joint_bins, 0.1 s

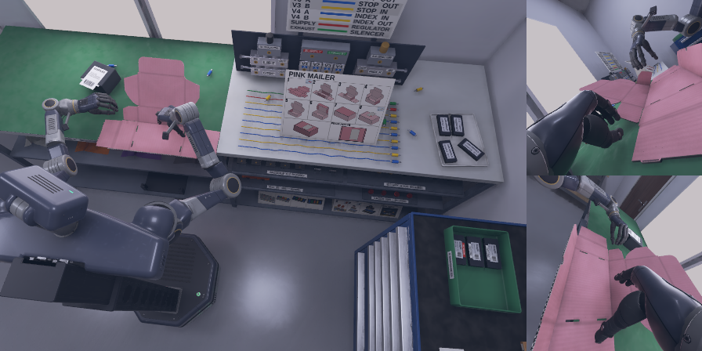R joints 32 61 -51 87 72 -85 -27, 538 -91 955, 5 6 -100, 43 90 8, 96, tips 15 -13 123, 21 104 125, 4 106 125, -13 107 121, -28 105 102. L joints 23 58 6 28 76 -96 -96, 636 214 890, 22 -67 -71, -23 67 -70, 14, tips 15 -32 125, 21 -61 126, 4 -62 126, -12 -61 122, -28 -63 109. Torso joints 520. Base. Camera -122 -560 2140, 38 5 -92, 11 -99 -1

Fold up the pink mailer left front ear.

119 133 127 121 131 125 122 255 128 128 128 128 128 128 128 128 128 128 128 128 128 128 128 128 128 128 128 128 128 128 0 129 116 123 127 136 126 128 134 127 128 129 128 128 128 128 128 128 128 128
